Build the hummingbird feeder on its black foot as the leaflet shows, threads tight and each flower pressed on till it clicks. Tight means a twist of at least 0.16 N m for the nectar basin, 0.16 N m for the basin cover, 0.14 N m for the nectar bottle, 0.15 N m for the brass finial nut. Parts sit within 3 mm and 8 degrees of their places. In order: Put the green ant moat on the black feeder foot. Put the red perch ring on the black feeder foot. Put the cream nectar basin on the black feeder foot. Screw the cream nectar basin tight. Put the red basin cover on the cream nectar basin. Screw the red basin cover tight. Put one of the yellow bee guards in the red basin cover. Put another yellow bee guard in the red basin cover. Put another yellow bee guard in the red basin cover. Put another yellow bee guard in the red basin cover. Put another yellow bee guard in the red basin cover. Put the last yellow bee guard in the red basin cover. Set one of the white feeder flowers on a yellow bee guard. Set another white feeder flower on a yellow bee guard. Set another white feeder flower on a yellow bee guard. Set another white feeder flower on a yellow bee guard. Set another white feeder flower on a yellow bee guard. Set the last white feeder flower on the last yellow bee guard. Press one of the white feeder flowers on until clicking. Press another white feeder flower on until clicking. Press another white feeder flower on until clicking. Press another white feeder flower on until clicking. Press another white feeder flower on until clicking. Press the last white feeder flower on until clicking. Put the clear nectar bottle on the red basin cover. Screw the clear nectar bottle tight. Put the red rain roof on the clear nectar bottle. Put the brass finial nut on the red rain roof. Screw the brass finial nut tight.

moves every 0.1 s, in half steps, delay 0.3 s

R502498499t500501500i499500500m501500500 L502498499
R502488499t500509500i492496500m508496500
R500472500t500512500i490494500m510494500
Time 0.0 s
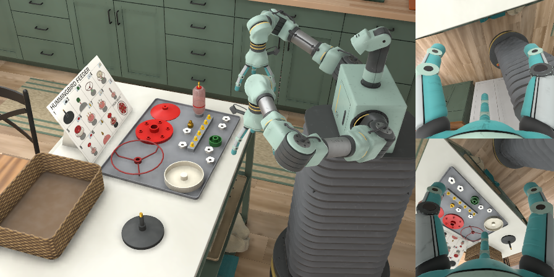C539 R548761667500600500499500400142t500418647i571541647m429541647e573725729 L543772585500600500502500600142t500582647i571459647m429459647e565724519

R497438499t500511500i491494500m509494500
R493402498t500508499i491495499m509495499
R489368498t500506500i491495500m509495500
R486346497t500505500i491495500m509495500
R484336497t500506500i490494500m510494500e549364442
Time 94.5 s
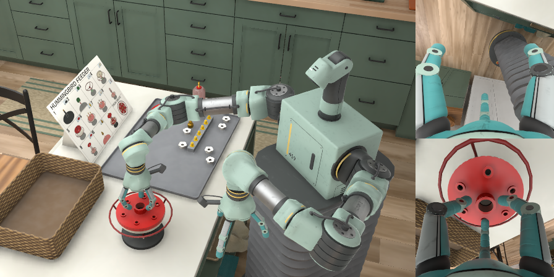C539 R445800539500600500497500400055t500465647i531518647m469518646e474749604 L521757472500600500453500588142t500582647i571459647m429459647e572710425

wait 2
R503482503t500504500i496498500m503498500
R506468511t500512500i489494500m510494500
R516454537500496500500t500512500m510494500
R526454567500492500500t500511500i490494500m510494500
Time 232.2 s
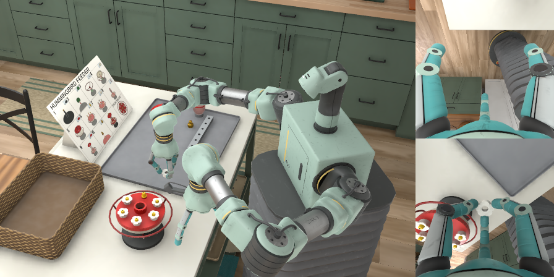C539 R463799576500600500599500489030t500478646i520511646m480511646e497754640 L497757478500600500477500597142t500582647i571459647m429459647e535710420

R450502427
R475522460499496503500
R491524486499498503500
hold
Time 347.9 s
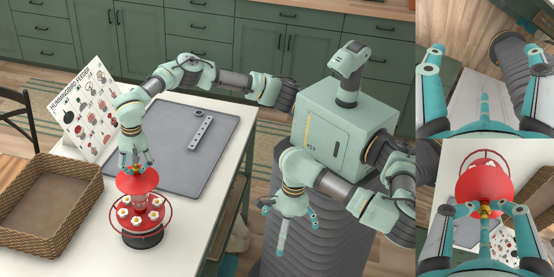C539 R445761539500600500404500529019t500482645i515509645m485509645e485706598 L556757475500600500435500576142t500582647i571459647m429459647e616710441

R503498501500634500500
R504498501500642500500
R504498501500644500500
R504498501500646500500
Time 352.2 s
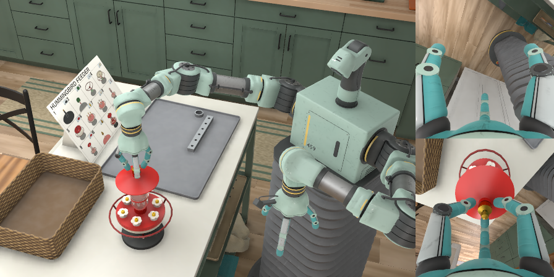C539 R445761539500600500598500480038t500473647i523513647m477513646e483713598 L556757476500600500435500576142t500582647i571459647m429459647e616710441

R503498501498358501500
R504498501498358501500
R503498501498358501500
R503496501500358500500
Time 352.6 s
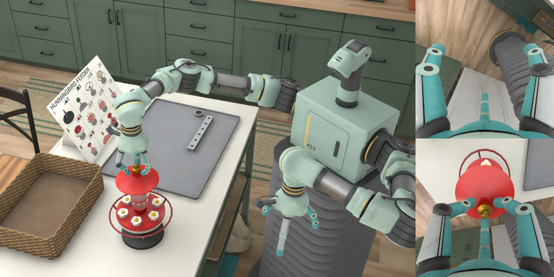C539 R445761539500600500582500557038t500473647i523513647m477513646e484711598 L556757475500600500435500576142t500582647i571459647m429459647e616710441

R503496501500358500500
R504496501500358500500
R504496501500358500500
R504498501500358500500
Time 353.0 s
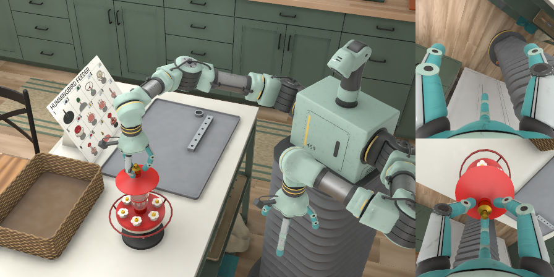C539 R445761539500600500516500599038t500473647i523513647m477513646e484709598 L556757475500600500435500576142t500582647i571459647m429459647e616710441

R503498501500358500500
R503498503498364501500
R503496503498402501500
hold
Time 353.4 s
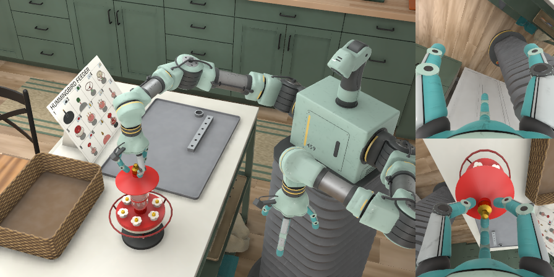C539 R445761539500600500440500580038t500473647i523513647m477513646e485707598 L556757475500600500435500576142t500582647i571459647m429459647e616710441

R503496501500480500500
hold
hold
R504498501
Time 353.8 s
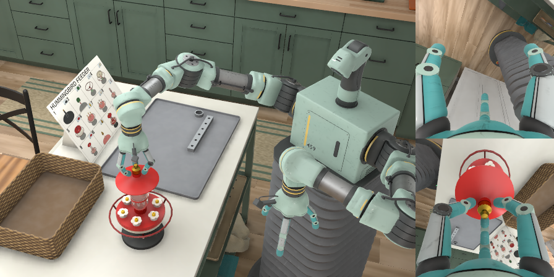C539 R445761539500600500405500530038t500473647i523513647m477513646e485706598 L556757475500600500435500576142t500582647i571459647m429459647e616710441

Rt500509500i492496500m507496500
Rt500503499i497498499m502498499
Rt500508497i490494496m509495496
Rt500505500i495497500m504498500
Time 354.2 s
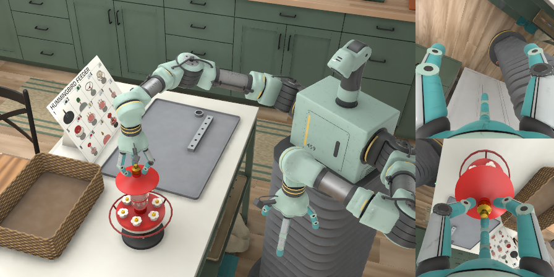C539 R445761539500600500404500528038t500473647i523513647m477513646e485706598 L556757475500600500435500576142t500582647i571459647m429459647e616710441

Rt500503501i497499501m502499501
Rt500498501i501501501m498501501
Rt500503498i494496496m506496497
Rt500509495i487492492m513493493
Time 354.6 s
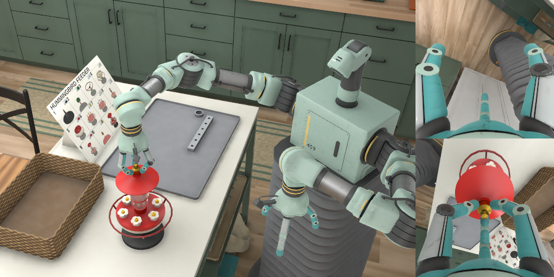C539 R445761539500600500404500528023t500480645i516509645m483510645e485706598 L556757475500600500435500576142t500582647i571459647m429459647e616710441

Rt500511495i486492492m514492493
Rm512493493
R504496501500526500500
R504498501500570500500m512492493
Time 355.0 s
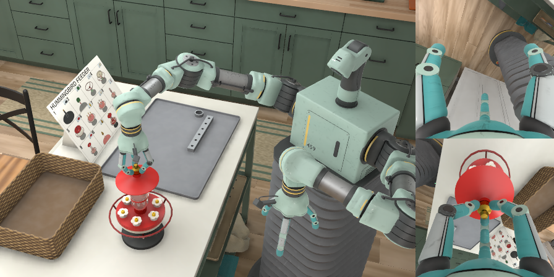C539 R445761539500600500404500528020t500481645i515509645m484509645e485706598 L556757475500600500435500576142t500582647i571459647m429459647e616710441

R504498501500610500500t500510495e495518491
R504498501500634500500i486492492
R504498501501642502500t500511494m513491492
R504498501500646500500
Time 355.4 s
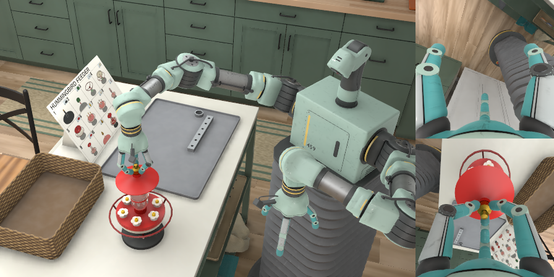C539 R445761539500600500412501547019t500482645i515509645m485509645e485706598 L556757476500600500435500576142t500582647i571459647m429459647e616710441

R504498501500646500500t500510495
R504498501500646500500
R504498501500646500500
R504498501500646500500
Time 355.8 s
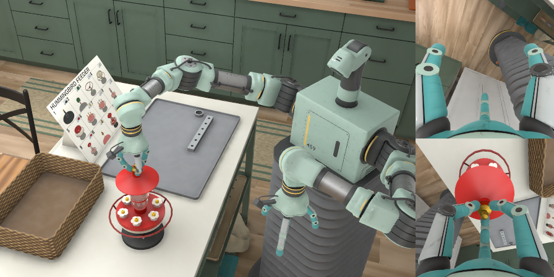C539 R445761539500600500472500596019t500482645i515509645m485509645e484708598 L556757476500600500435500576142t500582647i571459647m429459647e616710441

R503498501500646500500
R503498501502646499500
R502498499502646499500
R502498499500646500500
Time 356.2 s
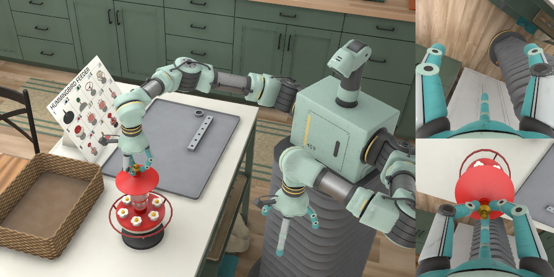C539 R446761539500600500552500585019t500482645i515509645m485509645e484710599 L556757476500600500435500576142t500582647i571459647m429459647e616710441

R503498501501646502500
R503498501500644500500
R503498501500644500500
R503498501500646500500e495524487
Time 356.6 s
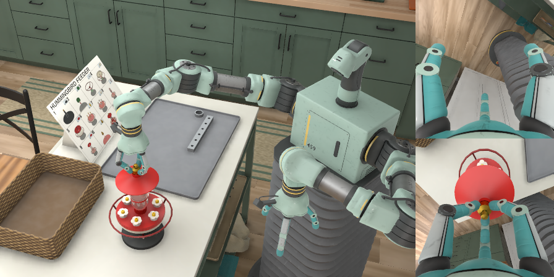C539 R446761539500600500598500520019t500482645i515509645m485510644e483712598 L556757475500600500435500576142t500582647i571459647m429459647e616710441

R503498501500646500500
R503498501500646500500
R503498501500646500500
R503498501500646500500
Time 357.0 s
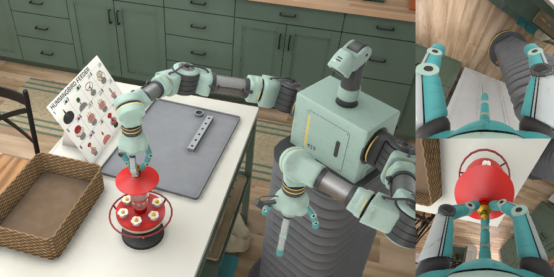C539 R446761539500600500581500442019t500482645i515509645m485509644e483714598 L556757475500600500435500576142t500582647i571459647m429459647e616710441

R503498501500622500500m512490492
R503498501500578500500
hold
hold
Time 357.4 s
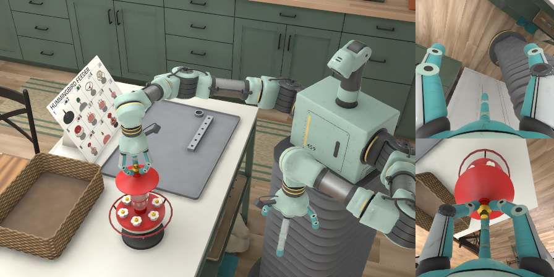C539 R446761539500600500512500401019t500482645i515509645m485509644e482718598 L556757475500600500435500576142t500582647i571459647m429459647e616710441

hold
hold
R503496503t500508496i489493494m509492495
Rt500503499i496498498m503497498
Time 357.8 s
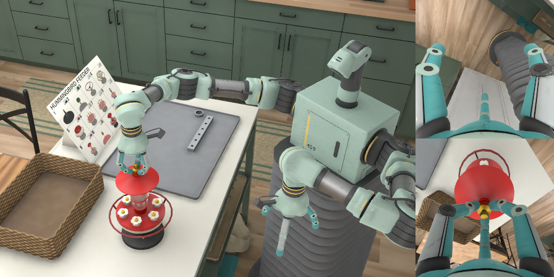C539 R446761539500600500488500401020t500481645i515509645m484509645e482719598 L556757475500600500435500576142t500582647i571459647m429459647e616710441

R503494503t500499500i501500500m499500500
R503494503500498500500t500498500i502501500m498501500
R503496501500488500500t500497500i503501500m498501500
R503498501500472500500t500496500i503502500m497502500
R503498501500436500500t500497500
R503498501500400500500t500498500i503502500
R504496501500374500500t500497501i504502501m497501501
R504496501500362500500t500497501m497501501
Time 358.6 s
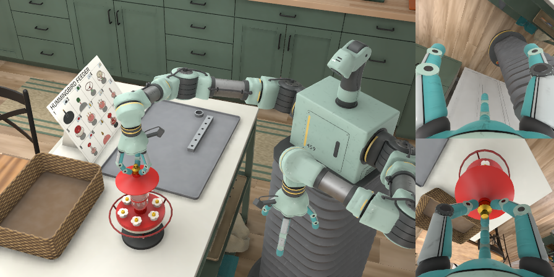C539 R445761539500600500497500400028t500477645i518511645m482511645e482718598 L556757475500600500435500576142t500582647i571459647m429459647e616710441

R504496501500358500500t500497501i503502501m497501501
R503498501498358501500m497501501
R503498501498358501500m498501501
R503498503498358501500
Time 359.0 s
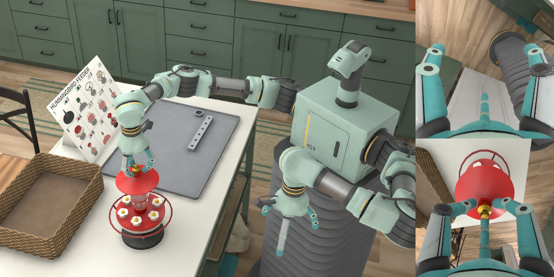C539 R445761539501600500561500421034t500474646i522513646m479512646e482716598 L556757475500600500435500576142t500582647i571459647m429459647e616710441

R503496503500358500500
R504496501500358500500t500499500i501500500
R504496501500358500500
R504496501498358501500
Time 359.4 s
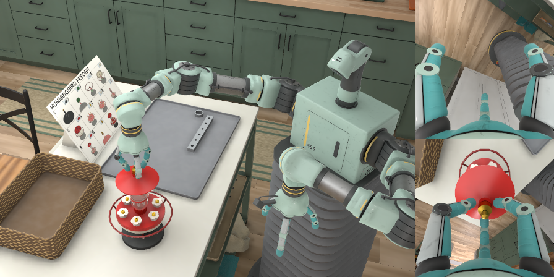C539 R445761539500600500599500490038t500473646i523514646m476513647e483713598 L556757475500600500435500576142t500582647i571459647m429459647e616710441

R503498501498358501500
R503498501500358500500
R503496501500358500500
R504496501500358500500
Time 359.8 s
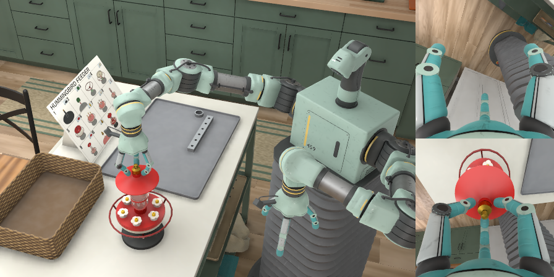C539 R446761539500600500576500565039t500472646i524514646m476513647e484711598 L556757475500600500435500576142t500582647i571459647m429459647e616710441

R504496501498358501500
R503498501498358501500
R503498501500358500500
R503498501500358500500
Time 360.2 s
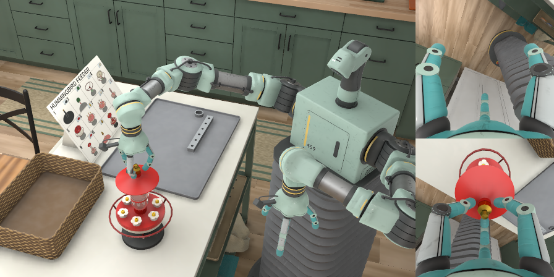C539 R445761539500600500506500600039t500472646i524514646m476513647e484709598 L556757475500600500435500576142t500582647i571459647m429459647e616710441

R504496501500358500500
R503496501500364500500
R504496501500402500500
R503498503500446500500
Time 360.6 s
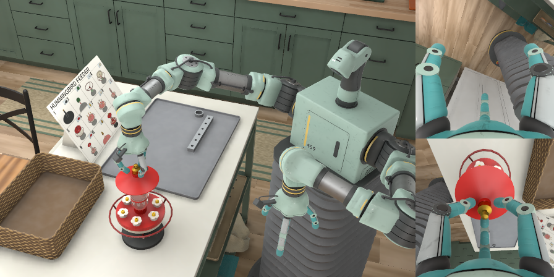C539 R445761539500600500432500573039t500472646i524514646m476513647e485707598 L556757475500600500435500576142t500582647i571459647m429459647e616710441

hold
hold
hold
hold
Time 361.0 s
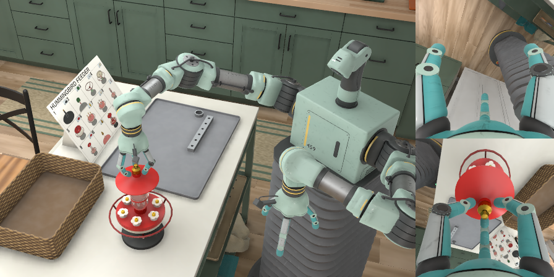C539 R446761539500600500404500529039t500472646i524514646m476513647e485706598 L556757475500600500435500576142t500582647i571459647m429459647e616710441

Rt500508500i493496500m508496500
Rt500511500i490494500m510495500
Rt500506500i495497500m505498499
Rt500505498i493496497m508495496
Rt500510495i486492493m515491492
Ri487492493m514492493
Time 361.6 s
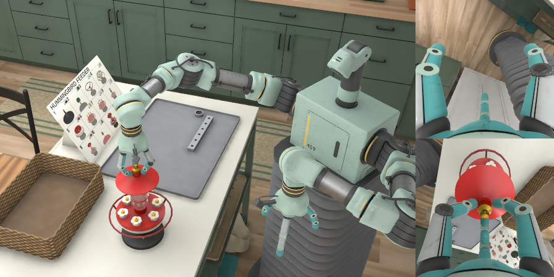C539 R445761539500600500404500529028t500478646i519511647m481511647e485706598 L556757475500600500435500576142t500582647i571459647m429459647e616710441

R504496501498524501500t500511495i486492493m514492493
R504496501500566500500t500512495i485492492m515492492
R504498499500606500500
R504498499500630500500t500512494i484491491m516491491e494518489
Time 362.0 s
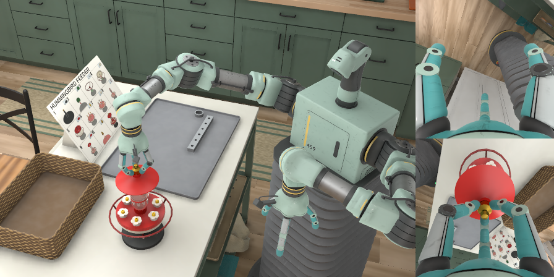C539 R445762539500600500404500529020t500482645i516509646m485508645e485706598 L556757475500600500435500576142t500582647i571459647m429459647e616710441

R502498499501638502500t500513494i483491491
R503498501501640502500t500514493i481489489m518489489
R503498501500640500500t500516492i479488487m520488488
R503498501500640500500m521488487
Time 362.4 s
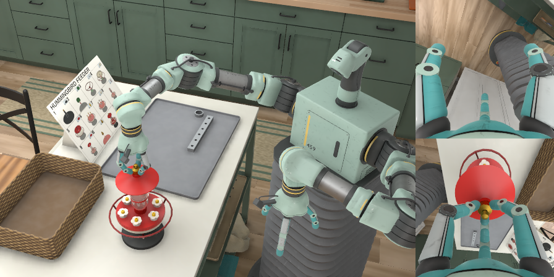C539 R446762539501600500428500569019t500482645i516509645m485508645e485707598 L556757476500600500435500576142t500582647i571459647m429459647e616710441

R503498501500640500500
R503498501500640500500
R503498501500642500500
R503498501500642500500
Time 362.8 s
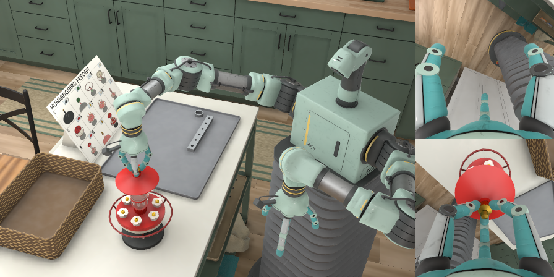C539 R446762539500600500499500600019t500482645i515509645m485508645e484709599 L556757475500600500435500576142t500582647i571459647m429459647e616710441

R503498501500642500500
R503498501500640500500
R503498501500640500500
R503498503502640499500
